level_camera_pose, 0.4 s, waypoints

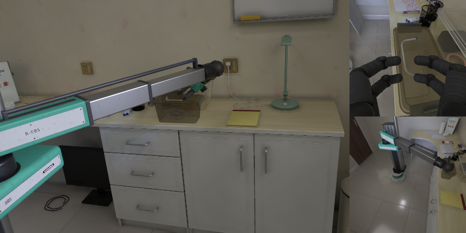R -12 535 1667, -69 58 42, 44 -13 89, 21, tips 18 -18 131, 18 18 130, -18 18 130, -18 -18 130. Camera 695, -3 36 93, 100 10 0
R497634667431558542544487589021t500500500i500500500m500500500r500500500

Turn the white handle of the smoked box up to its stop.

R482639671428566523530500595020i500500501m500500501
